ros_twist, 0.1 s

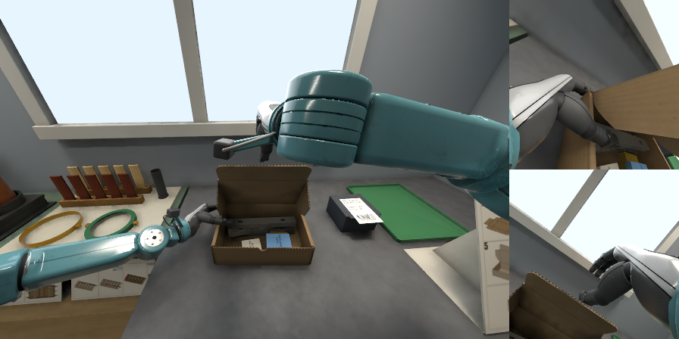R 564 -16 1128, 59 13 -80, 81 0 59, 44, tips 15 17 124, 21 76 126, 4 75 125. L 635 83 866, 18 -97 -14, -96 -20 18, 93, tips 19 7 123, 21 -97 126, 4 -106 125. Base. Head 0 29. Camera 217 0 1257, 88 0 -48, 0 -100 0

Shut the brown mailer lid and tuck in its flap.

right_twist: {linear: {x: -0.018, y: 0.011, z: -0.084}, angular: {x: 0.06, y: -0.25, z: 0.03}}
right_gripper: {position: 0.036}
right_thumb: {thumb_x: 0.000, thumb_y: 0.064, thumb_z: -0.010}
right_index: {index_x: 0.000, index_y: -0.054, index_z: -0.010}
right_middle: {middle_x: 0.000, middle_y: -0.025, middle_z: -0.010}
left_twist: {linear: {x: 0.000, y: 0.000, z: 0.000}, angular: {x: 0.00, y: 0.00, z: 0.00}}
left_gripper: {position: 0.092}
left_thumb: {thumb_x: -0.018, thumb_y: 0.004, thumb_z: -0.006}
left_index: {index_x: 0.000, index_y: 0.000, index_z: 0.000}
left_middle: {middle_x: 0.000, middle_y: 0.000, middle_z: 0.000}
cmd_vel: {linear: {x: 0.000, y: 0.000}, angular: {z: 0.00}}
head: {pan: 0.00, tilt: 0.00}
